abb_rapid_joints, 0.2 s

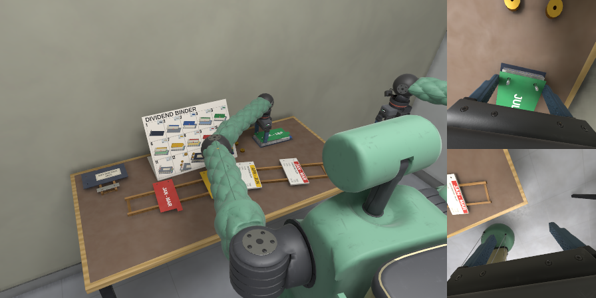R joints 3 109 2 123 108 -83 32, 550 -527 288, 0 0 -100, 0 -100 0, 110. L joints 81 -1 -85 48 80 -87 146, 970 -155 40, 0 0 -100, 99 12 0, 89. Torso joints 579. Base. Camera -267 434 996, 75 -23 -61, -28 -96 2
T_ROB_R: MoveAbsJ [3.1,108.9,1.6,123.1,108.1,-83.5,31.8], vmax, fine, tool0;
T_ROB_R: g_MoveTo 110.0;
T_ROB_L: MoveAbsJ [80.9,-0.7,-85.2,48.1,79.7,-87.1,145.6], vmax, fine, tool0;
T_ROB_L: g_MoveTo 89.4;
Set_torso [579.1];
Set_base [0.0,0.0,0.0];

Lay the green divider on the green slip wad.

T_ROB_L: MoveAbsJ [80.4,-0.9,-85.2,47.7,79.3,-86.8,145.4], vmax, fine, tool0;
T_ROB_L: g_MoveTo 83.5;
Set_base [0.0,-0.1,0.0];
